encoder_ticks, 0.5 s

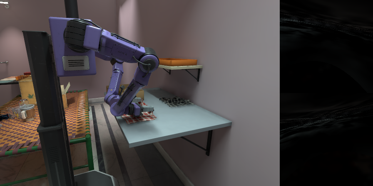R joints 76 9 27 106 -141 -137 22, 441 -120 856, 99 1 -13, -1 100 0, 3. L joints 71 9 34 102 -143 -135 14, 441 81 855, 99 1 -13, -1 100 0, 2. Torso joints 840. Base. Camera 57 -903 1191, 36 90 -26, 93 -37 -1
2910,2154,2357,3251,446,493,2293,3,2858,2145,2439,3210,423,507,2205,2,840,0,0,2048

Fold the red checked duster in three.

2878,2160,2361,3263,456,468,2302,1,2827,2150,2443,3226,433,481,2216,0,840,0,0,2048
